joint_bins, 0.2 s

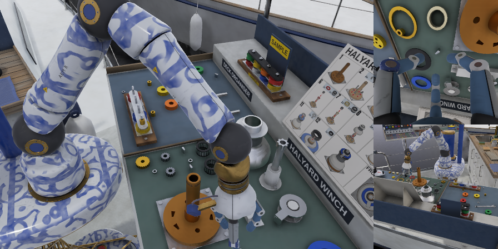R joints 9 31 -41 106 24 41 -115, 421 -334 966, 8 -18 -98, 58 81 -10, 48, tips 0 -32 146, 28 16 147, -27 16 147. Torso joints 550. Base. Camera 182 -595 1577, 30 69 -66, 92 -39 1

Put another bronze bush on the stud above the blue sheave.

156 140 139 119 136 124 107 86 128 128 128 128 128 128 128 128 128 128 128 128 128
